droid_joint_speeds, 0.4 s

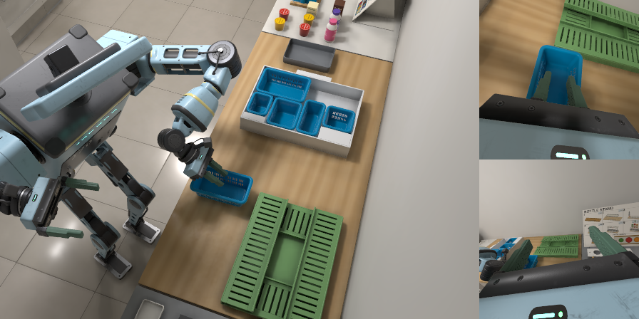R joints 43 92 26 144 69 -40 -130, 433 -256 397, 88 47 -7, 47 -88 2, 110. L joints 132 29 -110 126 -132 93 116, 522 138 91, 72 21 -66, 28 -96 -1, 31. Torso joints 387. Base. Camera 961 -455 1258, -30 48 -82, 83 55 2

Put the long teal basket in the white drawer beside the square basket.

[0.00, 0.00, 0.00, 0.00, 0.00, 0.00, 0.00, 0.00, -0.07, 0.00, -0.03, 0.00, -0.08, -0.02, 0.05, 0.72, 0.000, 0.000, 0.000, 0.000]
